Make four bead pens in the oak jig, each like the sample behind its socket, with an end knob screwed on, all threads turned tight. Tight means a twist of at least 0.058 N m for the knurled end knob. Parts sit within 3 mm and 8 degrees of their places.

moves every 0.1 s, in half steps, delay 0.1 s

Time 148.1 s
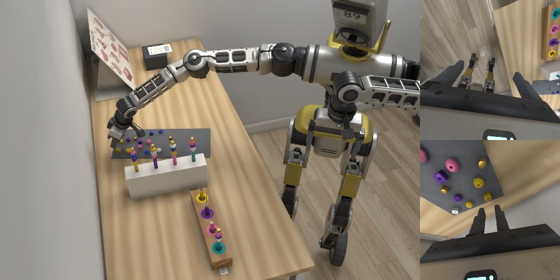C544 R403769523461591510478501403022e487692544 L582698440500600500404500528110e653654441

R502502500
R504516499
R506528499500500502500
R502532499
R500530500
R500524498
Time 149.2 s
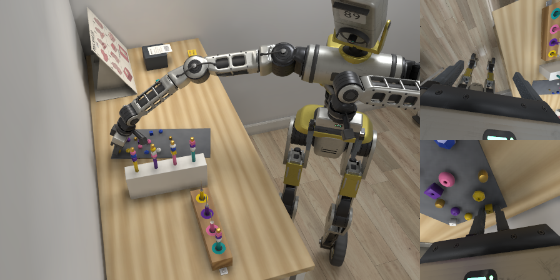C544 R404778523460591509478500403022e487696541 L582698440500600500404500528110e653654441

hold
hold
hold
R500496500
R500480500
R502458500
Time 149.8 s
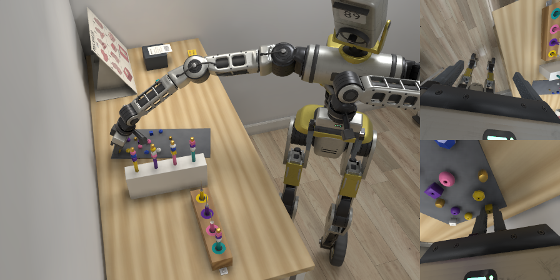C544 R404777523460591509478500402014e487696541 L582698440500600500404500528110e653654441

R503432497500498500500
R508412494500494498500
R516398485499492498500
R524390475499492498500
R533392463500492500500
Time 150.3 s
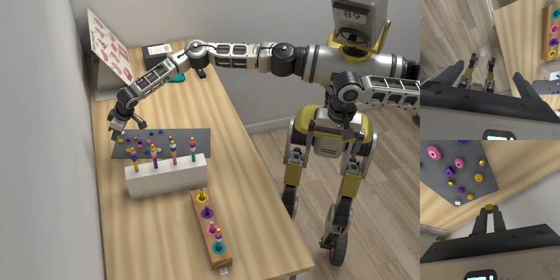C544 R407755520460591507482500402014e488688553 L582698440500600500404500528110e653654441

R542398452500490500500
R552408444500490498500
R560416438500488498500
R565426431500488498500
R569434424500488498500
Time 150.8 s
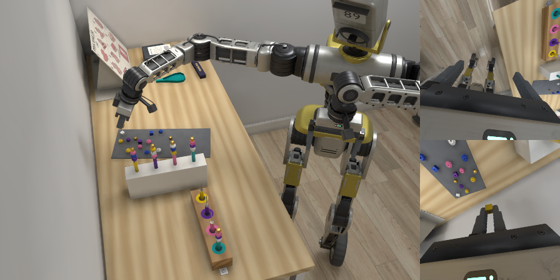C544 R422727504460592503493500400014e489684559 L582698440500600500404500528110e653654441

R572444420500488498500
R575450417500488498500
R579458418500488500500
R581466416500486500500
R582472414500486498500e494490445 Le500502500
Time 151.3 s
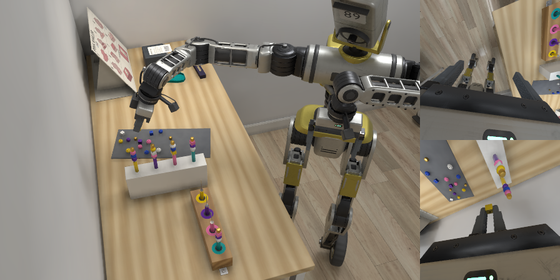C544 R440715484460592499503500400014e487684551 L582698440500600500404500528110e653654441

R582478412500488498500
R582482412500488500500
R582492412500486500500
R582496410500486500500
R584502411500488500500
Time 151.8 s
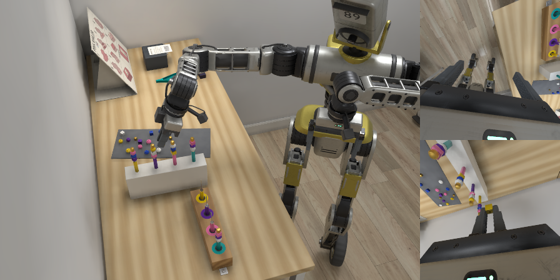C544 R465710458461592494517500401014e487681530 L582698440500600500404500528110e653654441

R584510413500488500500e514492423
R582518412500488500500e520490423
R580530414500490500500
R577538417500490500500
R571554424498490500500
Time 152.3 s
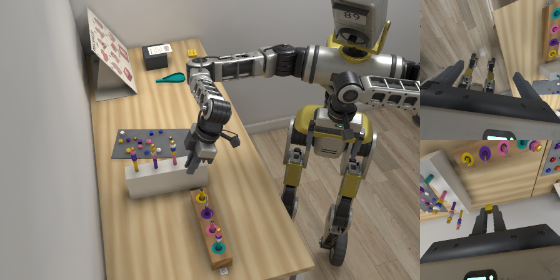C544 R487716434461592490526501404014e492681508 L582698440500600500404500528110e653654441

R563568432498492501500
R544574453500492502500
R527570473500494500500
R511556488
R503536497
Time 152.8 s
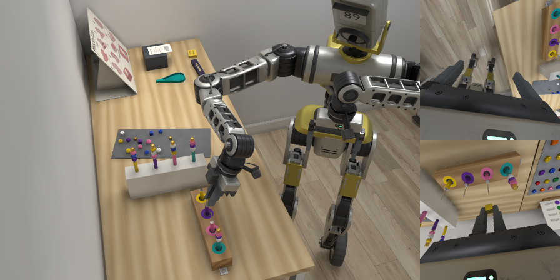C544 R498732423461591488532501405014e497687499 L582698440500600500404500528110e653654441

R500516500
R500506502500498500500
hold
hold
R498512500e500498498
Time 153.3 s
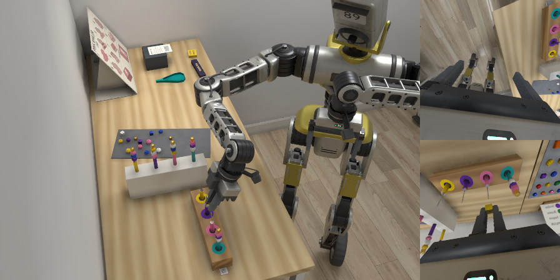C544 R498736423462591487533501405014e497689499 L582698440500600500404500528110e653654441

R496524499e500502500
R496528499
R498526500
R500520500
R500516500
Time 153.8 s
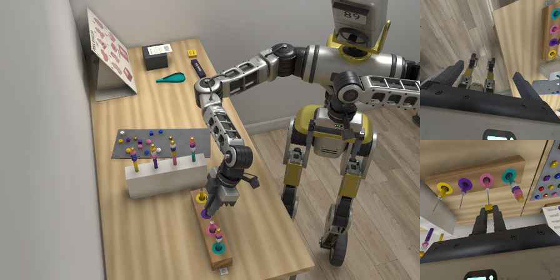C544 R497742423462591487533501405014e497691499 L582698440500600500404500528110e653654441

R502526500
R504542501
R502550500
R502546499
R500532500
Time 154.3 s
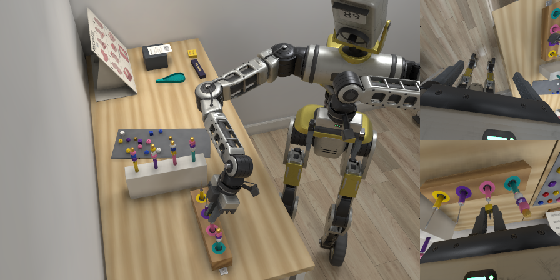C544 R498753423462591487533501405014e498695499 L582698440500600500404500528110e653654441

R500516500
R500506500
hold
hold
R500500500500500500510
hold
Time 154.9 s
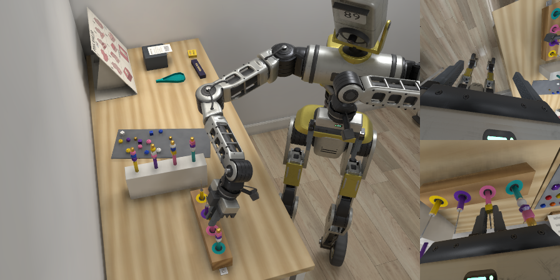C544 R498755423462591487533501405014e498696499 L582698440500600500404500528110e653654441

hold
hold
R500496500
R502478500
R502454500
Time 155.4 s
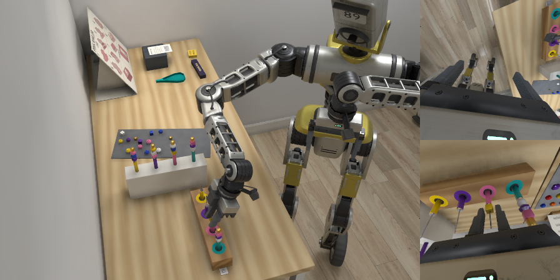C544 R498753423462591487533501405024e498696499 L582698440500600500404500528110e653654441

R504428501e496468499
R506410508e493458504
R516400530e485458519
R520402556e475464535
R508414582e470468559
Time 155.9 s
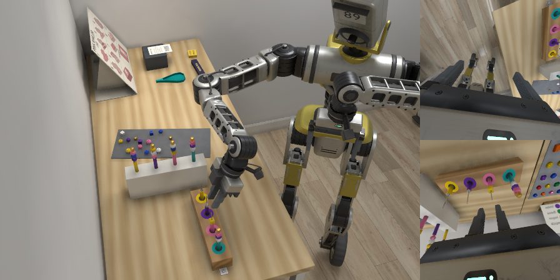C544 R501730429461591487533500406024e495686503 L582698440500600500404500528110e653654441

R491432601
R474450611
R465464617
R458474620502500499500
R456482619503498497500
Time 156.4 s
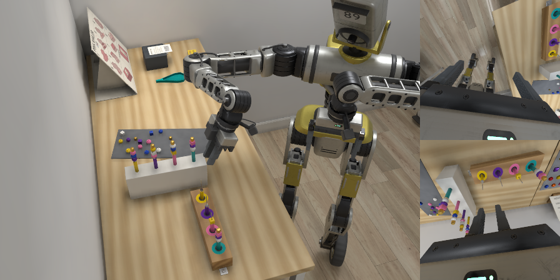C544 R494716458462591487533500406024e487683530 L582698440500600500404500528110e653654441

R456492619505496495500
R457500622508494494500
R457506622508492492500
R456512619509490490500
R454518617509490488500e548516620 Le500500500
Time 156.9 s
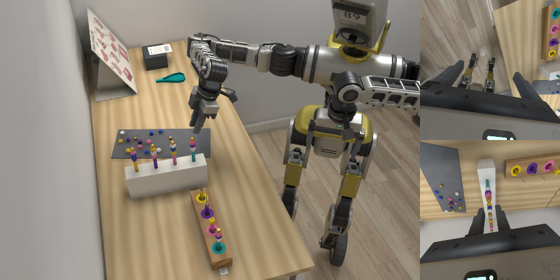C544 R483716491468594490539503408024e491685566 L582698440500600500404500528110e653654441

R455524615507488487500e557520610
R455530613507488487500e560516594
R453536612509488488500e561512582
R450542608509486488500e555510564
R449550603509486488500e546508548
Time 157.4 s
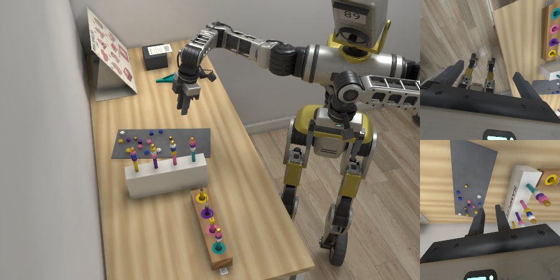C544 R470725522481598493550504414024e507689590 L582698440500600500404500527110e653654441

R447560596507488487500e535506533
R446568590507488489500e524504520
R445578580507486489500e510502509
R443588567507486489500e495508495
R445598551505488489500
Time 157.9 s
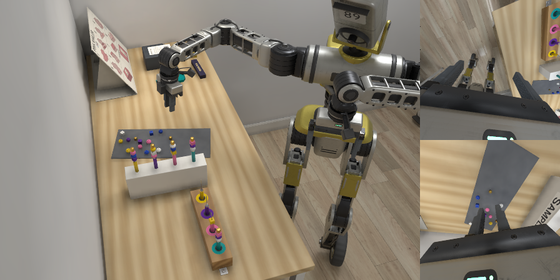C544 R455745545494600498561502420024e512691595 L582698440500600500404500528110e653654441

R447602535504490491500
R455594518503492495500
R465578502503494497500
R481556495
R493536496
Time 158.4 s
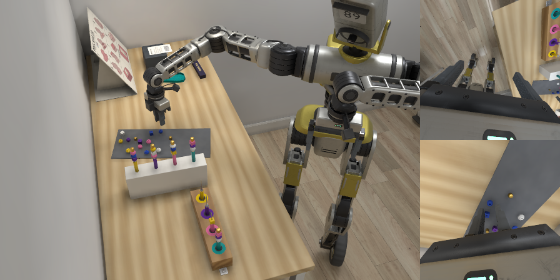C544 R445767550500600500566500425024e505693588 L582698440500600500404500528110e653654441

R499518498
hold
hold
hold
R500514500
R502530500
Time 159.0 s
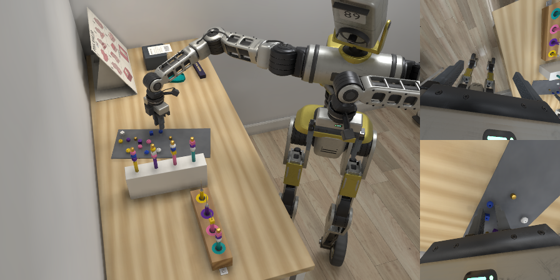C544 R445770550500600500566500425024e504694585 L582698440500600500404500528110e653654441

R500534498e496514493
R500530500
R500524500
R500516500
hold
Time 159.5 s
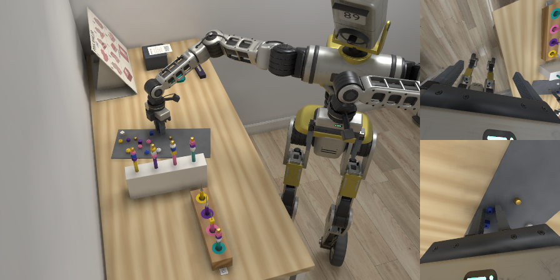C544 R445778550500600500566500425024e503696584 L582698440500600500404500528110e653654441

R500502500
hold
hold
R500500500500500500487
hold
hold
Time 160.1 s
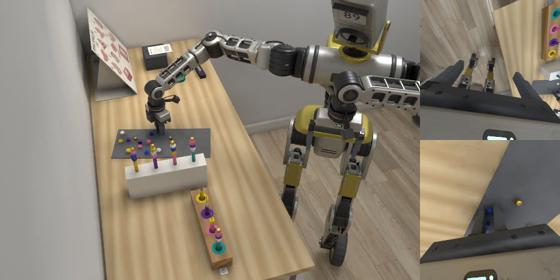C544 R445779550500600500566500425017e502696584 L582698440500600500404500528110e653654441

hold
R500496500
R500478500
R500456500500498500500
R503430495500492500500
R505410489500486498500
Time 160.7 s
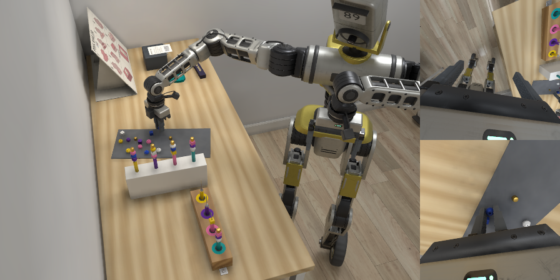C544 R445770549499600500568500426017e504694586 L582698440500600500404500528110e653654441

R512396474500478498500e506484510
R518390457500472500500e503488505
R526394440500470500500e495490495
R531404427500468498500
R536416414500464498500
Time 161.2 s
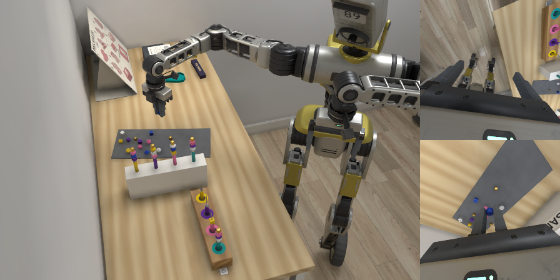C544 R450742537500600500584500445017e504690586 L582698440500600500404500528110e653654441

R541426405500462500500
R543436401500462500500
R546444398500460500500
R548454392498460500500
R546460390498460500500
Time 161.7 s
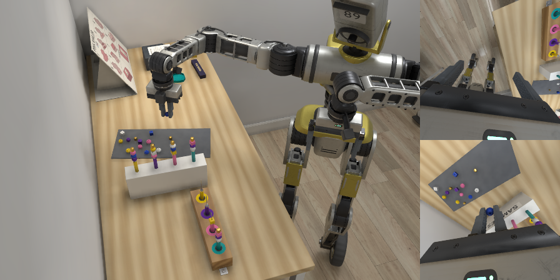C544 R461726512499600500597501475017e496687576 L582698440500600500404500528110e653654441

R548466390500458498500
R549472388500458500500
R549478386500460500500
R549484386500460500500
R549490386498460500500
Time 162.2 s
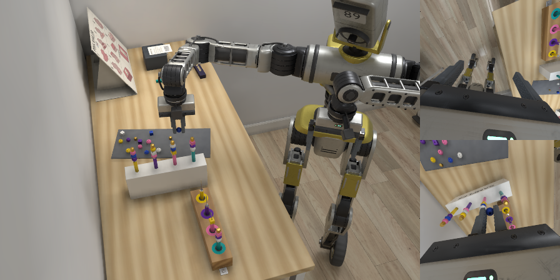C544 R475717479500600501598500518017e487683547 L582698440500600500404500528110e653654441

R549494386498460500500e499482397
R549500384500462500500e506486393
R549504384500464502500e515490391
R549516386498464500500e522496394
R549524388498466500500e532496399
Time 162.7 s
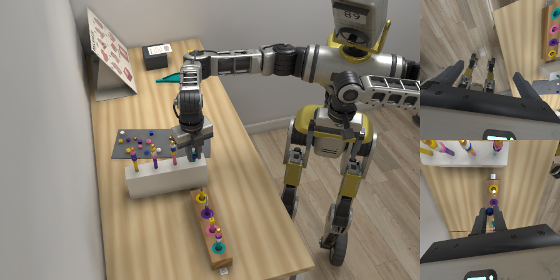C544 R488718450500600501588500548017e488680523 L582698440500600500404500528110e653654441

R548538392498470501500e539500404
R542548399498472501500
R532558423498478500500
R520564451500484500500
R507554477498490501500
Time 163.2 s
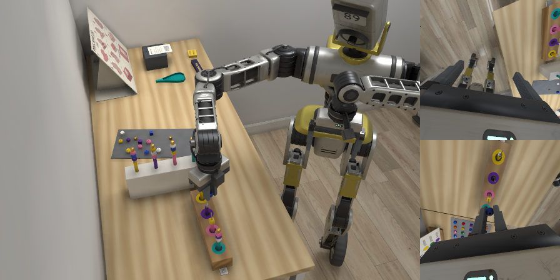C544 R499730425500600500572500569017e498682498 L582698440500600500404500528110e653655442

R502536492
R498518500
hold
hold
hold
R500514502
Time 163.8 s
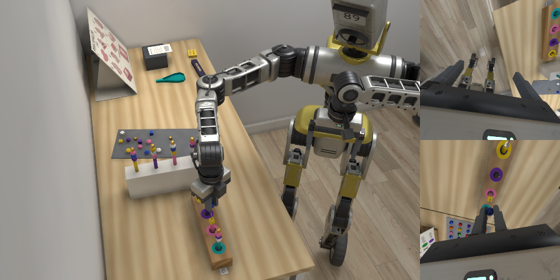C544 R499737423499600499570501571017e499686496 L582698440500600500404500528110e653655442

R498528501
R498532501
R498526501
R500518500
R500514500
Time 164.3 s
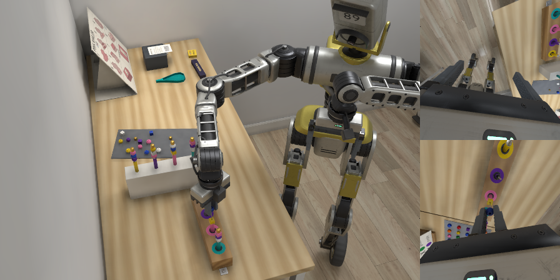C544 R499743424500600499570501571017e499689496 L582698440500600500404500528110e653655442

R502520499
R504528501
R502532500
R500530500
R500522500
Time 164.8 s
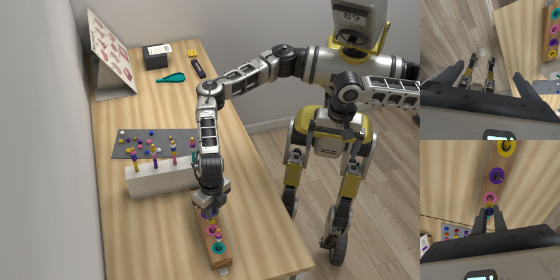C544 R499749423499600499570501571017e499691496 L582698440500600500404500528110e653655442

R500514500
hold
hold
hold
R502500500502500500510
R502500500500500500508
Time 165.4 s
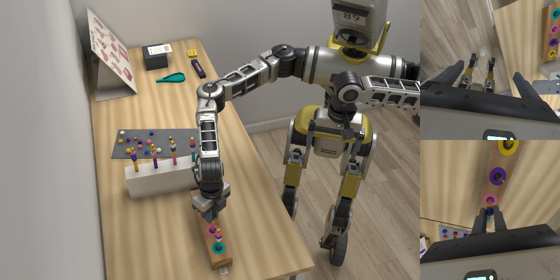C544 R499752423499600499570501571017e499693496 L582698440500600500404500528110e653655442

hold
R498500500
R500488500
R500468500
R500442500e498472501
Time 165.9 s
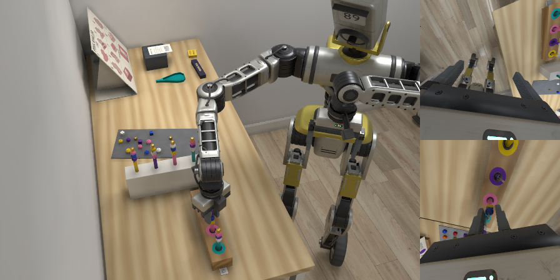C544 R499752423499600499570501571025e499692496 L582698440500600500404500528110e653655442

R500420502502502500500e498458500
R493402513502506500500
R483392529500512500500
R472394549500516498500
R461408569500516498500
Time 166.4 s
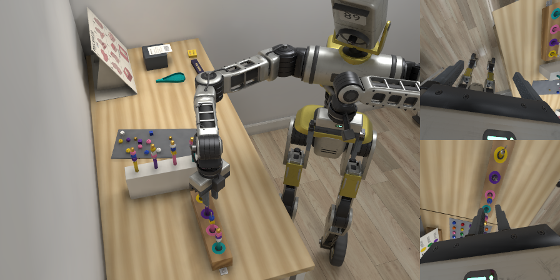C544 R498729426499600500573501568025e497682499 L582698440500600500404500527110e653654441

R454426584500516500500
R450442593500518500500
R446458600502520500500
R441470605502522500500e475498589
R440484607500522498500e480502594
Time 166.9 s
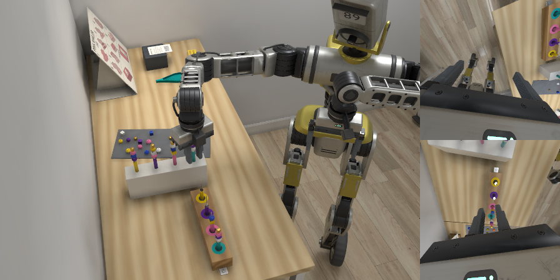C544 R484709452499600499585501553025e488678523 L582698440500600500404500528110e653654441

R440498607500522498500
R440508607502522500500
R440516607502522500500
R443528606502522500500
R443538602500522500500
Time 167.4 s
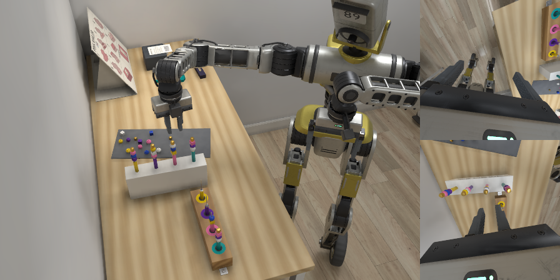C544 R467710482500600500594500534025e487683549 L582698440500600500404500528110e653654441

R446550598500522500500
R447560595500522500500
R451570587500520500500
R455582580500520500500e522514554
R461592571502520500500e521514544
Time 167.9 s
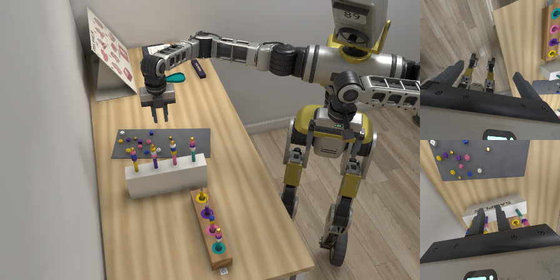C544 R455724505500600499599500516025e491686566 L582698440500600500404500528110e653654441

R468600560502520500500e517508533
R475608547500518500500e512504521 Le500498498
R479616536500516500500e504502507
R486610524500514502500e499502496
R493594513500512502500
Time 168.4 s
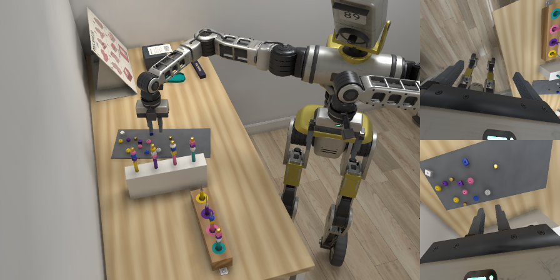C544 R446756521500600501600500497025e495688573 L582698440500600500404500528110e653654441

R497570505
R500548502500504500500
R500526500
hold
hold
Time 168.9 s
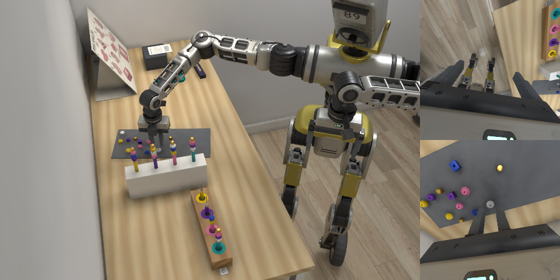C544 R445770522500600500600500492025e493688570 L582698440500600500404500528110e653654441

hold
hold
R500516498500498500500
R500530498500496500500
R500534498
R500530500
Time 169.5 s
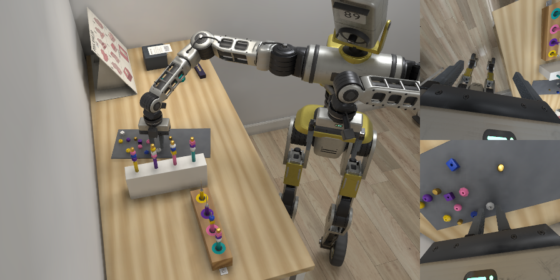C544 R445773522500600500600500494025e492688568 L582698440500600500404500528110e653654441

R500524500
R500516500
R500508500
hold
hold
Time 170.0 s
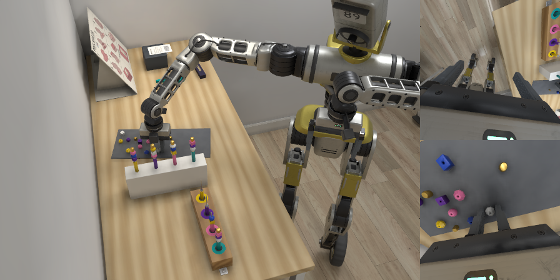C544 R445779522500600500600500494025e491688565 L582698440500600500404500528110e653654441

hold
R500498500500500500489
hold
R500500500
hold
R500490498
R500468500
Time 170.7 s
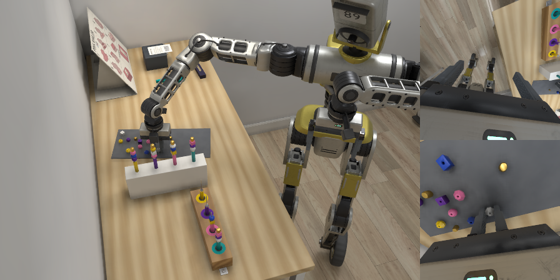C544 R445779522500600500600500494018e491688566 L582698440500600500404500528110e653654441

R500442498500498500500
R503418497500494500500
R507400489500490500500e516506530
R513386478500486498500
R519384463500484498500
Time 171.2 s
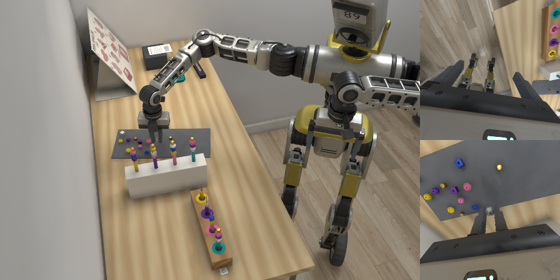C544 R446761521499600500600501498018e494688572 L582698440500600500404500528110e653654441

R525388453500484500500
R533394438500482500500
R539404429500480498500
R546414418500480498500
R549424411500480500500
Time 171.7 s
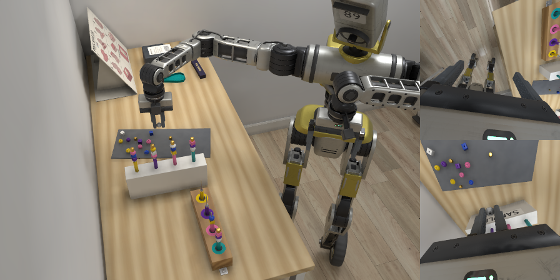C544 R455729505500600500599500516018e491686565 L582698440500600500404500528110e653654441

R553434405500478500500
R554446400500478500500
R557456396500478500500
R557466394500480500500
R558474392500480500500e498478403
